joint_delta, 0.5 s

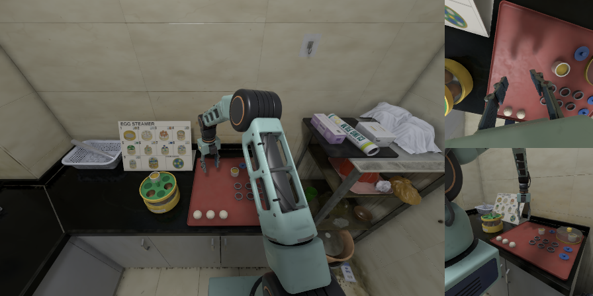R joints -9 52 15 77 -14 53 -3, 597 183 121, -1 0 -100, 49 -87 -1, 60. Torso joints 384. Base. Camera 4 133 763, 75 -2 -66, -2 -100 0

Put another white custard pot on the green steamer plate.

R598541490483494475397500 B500500500
